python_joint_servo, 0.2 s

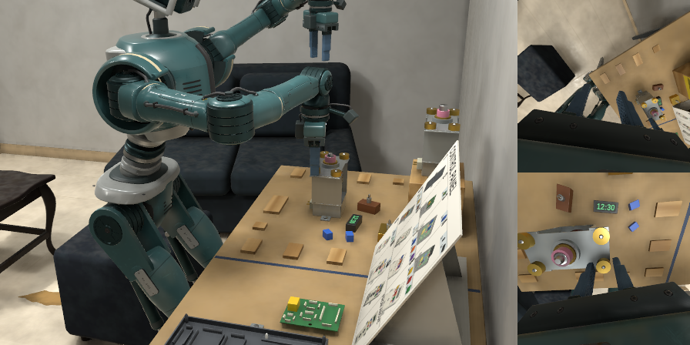R joints 90 29 -88 102 -89 92 -116, 438 -80 141, 0 1 -100, 15 -99 -1, 33. L joints 127 60 -95 106 -64 111 -86, 378 290 340, -1 1 -100, 70 -71 -1, 49. Torso joints 379. Base. Camera 686 -1379 649, -27 89 -37, 96 28 -3
right.servo_j([1.574, 0.508, -1.528, 1.779, -1.558, 1.605, -2.021])
right.gripper.move(0.033)
left.servo_j([2.214, 1.055, -1.655, 1.858, -1.116, 1.941, -1.494])
left.gripper.move(0.049)
torso.move(0.379)
base.move(0.000, 0.000, 0.000)

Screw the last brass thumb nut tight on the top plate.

right.servo_j([1.569, 0.504, -1.523, 1.780, -1.566, 1.614, -2.551])
